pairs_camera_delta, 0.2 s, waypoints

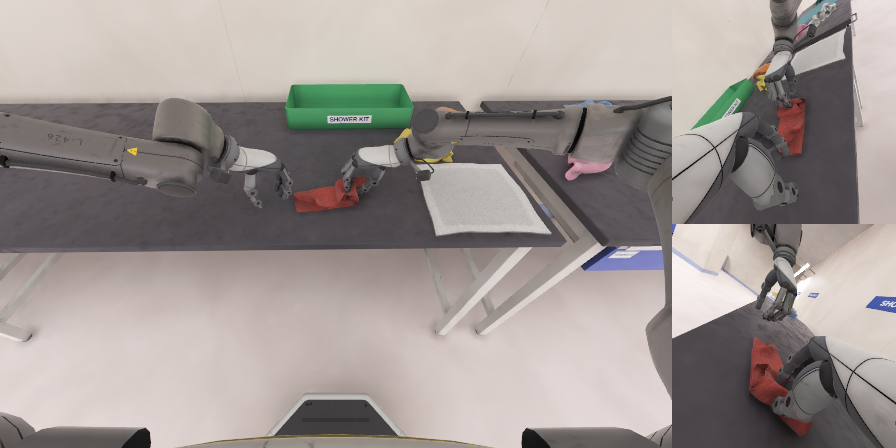R 51 -98 689, -34 57 75, -93 -34 -16, 15, tips 16 34 135, 25 66 136, 6 64 136, -12 63 131. L -150 -60 595, 0 66 75, -74 51 -44, 40, tips 14 -23 134, 25 -79 135, 6 -79 135, -11 -79 132. Base. Head 0 49. Camera 482, 0 -66 -75

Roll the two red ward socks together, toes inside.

R: position x=-2 y=+1 z=+2 rotation rx=-0.1 ry=+0.1 rz=-0.1 grip=-15 thumb thumb_x=+1 thumb_y=+3 thumb_z=-1 index index_x=-1 index_y=-7 index_z=+0 middle middle_x=+0 middle_y=-1 middle_z=-1 ring ring_x=+0 ring_y=-5 ring_z=+0 | L: position x=+0 y=+0 z=+0 rotation rx=+0.0 ry=+0.0 rz=+0.0 thumb thumb_x=+0 thumb_y=+0 thumb_z=+0 index index_x=+0 index_y=+0 index_z=+0 ring ring_x=+0 ring_y=-1 ring_z=+1 | base forward=+0 left=+0 turn_left=+0.0 | head pan=+0.1 tilt=+0.0
